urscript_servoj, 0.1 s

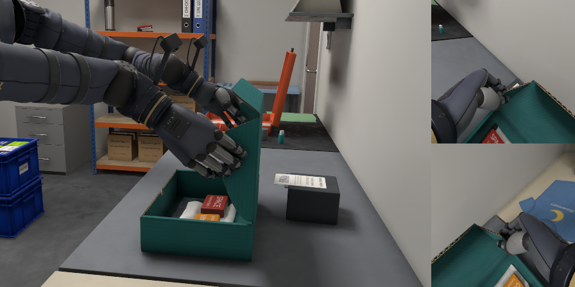R joints 77 44 -92 105 20 -64 159, 662 -150 200, 62 56 -55, 58 -80 -16, 0, tips 15 38 124, 22 51 125, 4 52 124, -13 52 121, -27 50 109. L joints 62 44 -74 106 16 -68 149, 659 156 201, 63 -55 -54, -57 -81 16, 0, tips 15 -40 124, 21 -53 125, 4 -54 125, -12 -54 122, -28 -50 110. Torso joints 719. Base. Camera 708 -821 386, -12 96 -24, 99 13 3
servoj([1.3430, 0.7705, -1.6107, 1.8382, 0.3510, -1.1157, 2.7810]) # right
rq_move(255) # right
set_thumb([0.015, 0.038, 0.124]) # right
set_index([0.022, 0.051, 0.125]) # right
set_middle([0.004, 0.052, 0.124]) # right
set_ring([-0.013, 0.052, 0.121]) # right
set_little([-0.027, 0.050, 0.109]) # right
servoj([1.0879, 0.7666, -1.2900, 1.8570, 0.2811, -1.1860, 2.6050]) # left
rq_move(255) # left
set_thumb([0.015, -0.040, 0.124]) # left
set_index([0.021, -0.053, 0.125]) # left
set_middle([0.004, -0.054, 0.125]) # left
set_ring([-0.012, -0.054, 0.122]) # left
set_little([-0.028, -0.050, 0.110]) # left
set_torso([0.719])
set_base([0.000, 0.000, 0.0000])

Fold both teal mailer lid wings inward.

servoj([1.2717, 0.6902, -1.5194, 1.8328, 0.3205, -1.2983, 2.8470]) # right
rq_move(254) # right
set_thumb([0.017, 0.053, 0.119]) # right
set_index([0.021, 0.044, 0.122]) # right
set_middle([0.004, 0.050, 0.123]) # right
set_ring([-0.012, 0.047, 0.119]) # right
set_little([-0.028, 0.051, 0.109]) # right
servoj([1.0743, 0.6829, -1.2697, 1.8484, 0.2429, -1.3565, 2.6961]) # left
set_thumb([0.017, -0.057, 0.118]) # left
set_index([0.020, -0.044, 0.121]) # left
set_middle([0.004, -0.050, 0.123]) # left
set_ring([-0.012, -0.050, 0.121]) # left
set_little([-0.028, -0.051, 0.110]) # left
set_base([0.000, 0.000, 0.0003])
